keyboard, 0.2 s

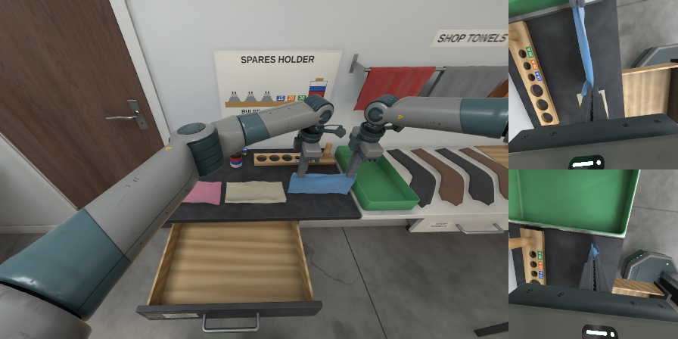R 356 502 530, 0 100 7, 0 7 -100, 2. L 173 501 527, 0 100 7, 0 7 -100, 2. Base. Head 0 42. Camera 1437, 0 67 74, 100 0 0

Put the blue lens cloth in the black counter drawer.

R> a15 r2 s10 L> a14 r2 s11
